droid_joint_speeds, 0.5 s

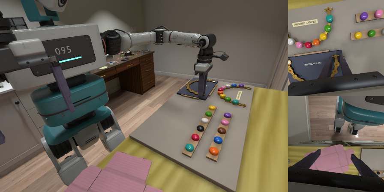R joints 108 41 -76 126 -63 102 -91, 305 -139 1053, 0 0 -100, 0 100 0, 128. L joints 66 86 -71 95 -92 85 16, 388 527 866, 0 0 -100, 14 -99 0, 29. Torso joints 334. Base. Camera 666 -126 1221, -67 58 -47, 69 71 -10

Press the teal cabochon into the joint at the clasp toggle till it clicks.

[0.00, 0.00, 0.00, 0.00, 0.00, 0.00, 0.00, 0.00, 0.03, 0.01, 0.03, 0.01, 0.01, 0.06, 0.00, 0.70, 0.000, 0.000, 0.000, 0.000]
